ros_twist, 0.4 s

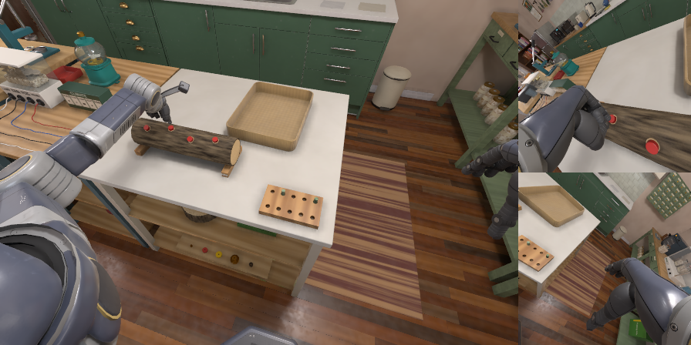R 403 -258 364, 0 0 -100, 100 0 0, 96, tips 15 -12 123, 21 106 124, 4 106 125, -13 107 122, -28 104 102. L 662 506 156, 12 0 -99, -77 -63 -9, 0, tips 21 -44 80, 17 -48 124, 6 -44 75, -10 -41 66, -22 -38 60. Camera 109 21 669, 62 18 -77, 27 -96 0

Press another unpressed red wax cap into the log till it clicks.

right_twist: {linear: {x: -0.002, y: 0.000, z: 0.000}, angular: {x: 0.00, y: 0.00, z: 0.00}}
right_gripper: {position: 0.096}
right_thumb: {thumb_x: 0.000, thumb_y: 0.000, thumb_z: 0.000}
right_index: {index_x: 0.000, index_y: 0.000, index_z: 0.000}
right_middle: {middle_x: 0.000, middle_y: 0.000, middle_z: 0.000}
right_ring: {ring_x: 0.000, ring_y: 0.000, ring_z: 0.000}
right_little: {little_x: 0.000, little_y: 0.000, little_z: 0.000}
left_twist: {linear: {x: -0.066, y: -0.119, z: -0.019}, angular: {x: 0.00, y: -0.63, z: -0.04}}
left_gripper: {position: 0.000}
left_thumb: {thumb_x: 0.000, thumb_y: 0.000, thumb_z: 0.000}
left_index: {index_x: 0.000, index_y: 0.000, index_z: 0.000}
left_middle: {middle_x: 0.000, middle_y: 0.000, middle_z: 0.000}
left_ring: {ring_x: 0.000, ring_y: 0.000, ring_z: 0.000}
left_little: {little_x: 0.000, little_y: 0.000, little_z: 0.000}
